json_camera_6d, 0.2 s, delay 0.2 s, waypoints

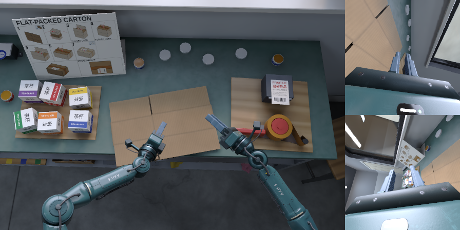R 136 11 1013, -70 -65 29, 36 2 93, 40. L -40 47 1159, 36 -67 65, 34 -56 -76, 14. Base. Camera 1265, 0 -30 -95
{"right": {"position": [0.136, 0.011, 1.013], "rotation": [0.613, -0.760, -0.218, 0.361, 0.023, 0.932], "gripper": 0.040}, "left": {"position": [-0.040, 0.047, 1.159], "rotation": [-0.871, -0.491, -0.023, 0.336, -0.560, -0.757], "gripper": 0.014}, "base": [0.000, 0.000, 0.000]}

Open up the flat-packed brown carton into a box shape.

{"right": {"position": [0.114, 0.004, 1.067], "rotation": [0.753, -0.658, 0.001, 0.260, 0.299, 0.918], "gripper": 0.040}, "left": {"position": [-0.084, 0.068, 1.200], "rotation": [-0.973, -0.230, 0.029, 0.149, -0.718, -0.680], "gripper": 0.014}, "base": [0.000, 0.000, 0.000]}
